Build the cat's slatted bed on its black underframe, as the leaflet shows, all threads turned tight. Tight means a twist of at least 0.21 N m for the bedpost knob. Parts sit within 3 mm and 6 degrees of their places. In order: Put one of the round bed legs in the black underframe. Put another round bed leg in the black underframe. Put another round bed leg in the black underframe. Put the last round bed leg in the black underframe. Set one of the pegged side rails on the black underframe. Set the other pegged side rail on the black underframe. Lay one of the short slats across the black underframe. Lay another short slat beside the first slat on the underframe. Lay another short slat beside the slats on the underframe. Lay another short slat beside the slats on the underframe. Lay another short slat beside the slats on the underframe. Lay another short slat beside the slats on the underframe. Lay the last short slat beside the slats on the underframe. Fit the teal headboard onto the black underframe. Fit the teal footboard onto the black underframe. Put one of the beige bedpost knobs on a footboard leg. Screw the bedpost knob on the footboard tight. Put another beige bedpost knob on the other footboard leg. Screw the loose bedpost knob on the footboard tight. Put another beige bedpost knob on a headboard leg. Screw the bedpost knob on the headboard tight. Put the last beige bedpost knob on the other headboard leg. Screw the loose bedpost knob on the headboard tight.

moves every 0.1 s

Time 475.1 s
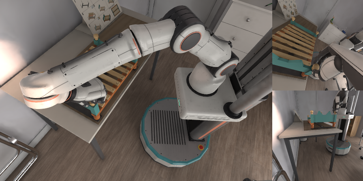C558 R463658334499600501572500569024t522543677i534588678m508589678r486558581l469559573e537569344

R501499501499503499500t500499500i500502500m500502500
R501499501500480499500t500499499i500502500m500503500
R501499501500461500500t500498500i500502500m500503500
R501499500500450501500t500496500i500505500m500504500r500500502l501500502
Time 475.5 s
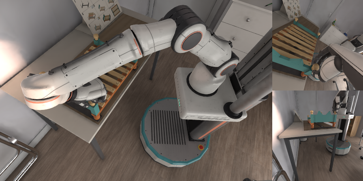C558 R463658334500600500556500583029t522541677i535590678m508592678r486557583l469558575e540566343

R501498500500446501500i499504500r500500506
R501498500500446501500t500499500l500499502
R501499501501448501500r500500506l500499502
R502499500501448501500r500501504l500499502
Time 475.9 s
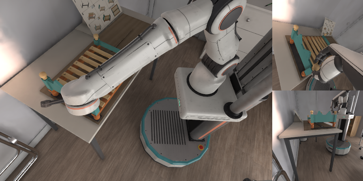C558 R463658334501600500480501598035t522538677i534594678m508595678r486557589l469557578e557550347

R502498500500449502500r500500503l501500502
R502498501500450502500t499503500i500498500m500497500r500500503l501499506
R502498501500451501500t499506500i500495500m500494500
R502499500499453501500i500495500
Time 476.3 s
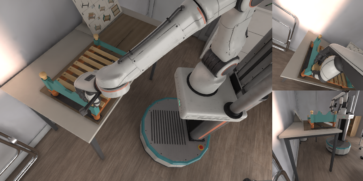C558 R463658333501600501418501557030t521541677i534592678m508592678r486557594l470556584e572540356

R502498501499462502500t500502500i500495500m501494500
R502498501499474502500t500500499i500495500m501499499
R501498500499492501500t500504499i500499500m500498499
R500499500499510501500t501510498i499497499m500495498r500500498l500500498
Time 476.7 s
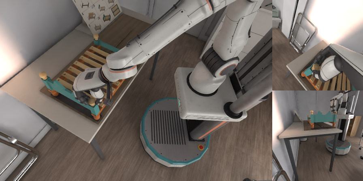C558 R463658333501600500402501522026t521542677i534588679m509590679r486557594l470556584e578537362

R501499500499528500500t501515497i499495498m499492497r500500496l501500496
R500499501500541500500t502516496i499494498r500500496l501501496
R500499501501548500500t502514496m499491497r500500496l501501496
R500499501501549500500m500492497r500500496l501501496
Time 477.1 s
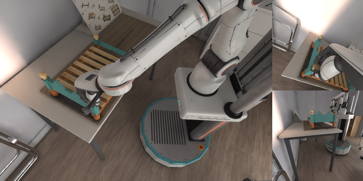C558 R463658333500600499427500569024t521544677i534588678m508589678r486557589l470556580e571541355

R500499501500551499500r500500496
R500498501500551499500r500501496l500501497
R500498501500552499500r500501496l500501497
R501498501500553499500
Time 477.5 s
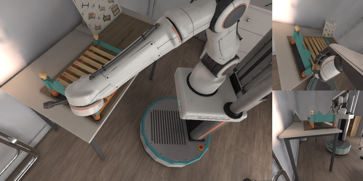C558 R463658333499600500495500600024t521544677i534588678m509589678r486558584l470558576e554552345

R501498502499554499500r499501496l500501497
R501498502499553499500
R502498501499549499500t500507498i499497499m500496498r500500499l500500499
R502498501499538499500t500501500i500501500m500501500r501499502l500499502
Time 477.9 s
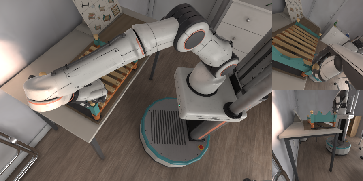C558 R463658334499600501567500575024t522544677i534588678m509589678r486558581l469559573e538568344

R502498501499523499500t500499500
R501499501499510499500t500499500i500502500m500502500l501500501
Rt500499500i500502500m500502500
Rt500498500i500503500m500503500
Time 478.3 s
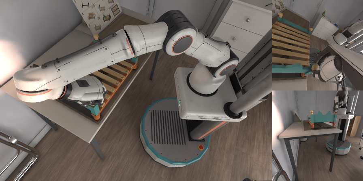C558 R463658333500600500581500559029t521541677i534591678m509591678r487557583l470558575e534572345

Rt500496500i500504500m500504500r499499503l501498503
Rt500497500l501497504
R502499501t500499500i500501500r499501506l500498507
R502499501500493500500r500500506
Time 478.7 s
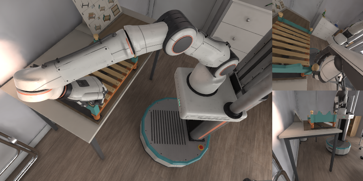C558 R463658334500600500581500559036t521538677i534594678m509595678r486557587l470555579e534572345

R501499501500482500500r500501505l500501504
R501498500500468501500r500500503l501500503
R501498500500455501500r500500503
R501498500500448501500
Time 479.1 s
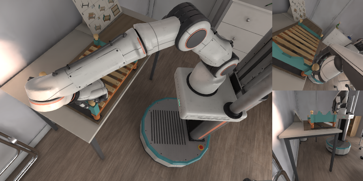C558 R463658334500600499547500588035t521538677i534594678m509595678r486557593l470555584e542563343

R501498500501446501500l500500501
R501498500501447501500
R501498501501448501500
R502498501500449501500
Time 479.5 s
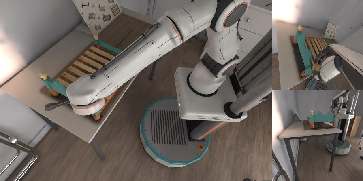C558 R463658334501600500469500595035t521538677i534594678m509595678r486557594l470555585e559548348

R502498501500451502500
R502498501500451502500t500507500i500494500m500494500
R502498500500452502500
R502498501499456501500t500506500i499494500m500494500
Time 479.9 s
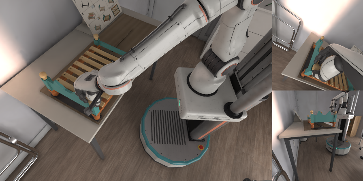C558 R463659333501600501413500550027t521542677i534589678m509591679r486557594l470555585e574539358

R502498501499467501500t500501499i499494499m500499499
R501497501499483502500t500504498i499498499m500497498
R501498501499501501500t500510498i499496499m500495498r500500497l500501498
R501498501499519500500t501515496i499494498m500493497r500500496l501500496
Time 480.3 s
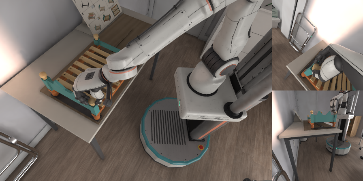C558 R463658333500600500403500524025t521543677i534588678m509590678r486557593l470556584e577537361

R500499501500535500500t501516496i499493498m500492497r500500496l501501496
R500499501500545500500r500500496l501501496
R500498501500549500500i499493498r500500496l501501496
R500499501500550499500r500500496
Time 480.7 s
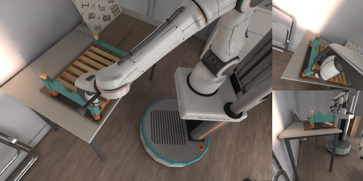C558 R463658333500600499434501575024t521544677i534588678m509590678r486557588l470557579e569542354

R501498501501551499500r500501496l500501497
R501498501501551499500r500501496l500501497
R501498502500553499500
R502498502499553498500r499501497l500501497
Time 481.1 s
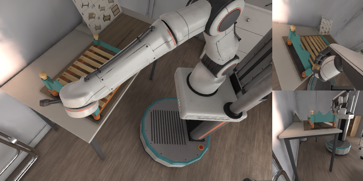C558 R463658333498600500506500600024t521544677i534588678m509590678r487558583l470558575e552554344

R502498502499553498500
R502498501499552499500t500511497i499495498m499495498
R502498501499543499500t500504499i500498499m500498499r500500501l500499501
R502498501498528499500t500499500i500501500m500501500r501499502
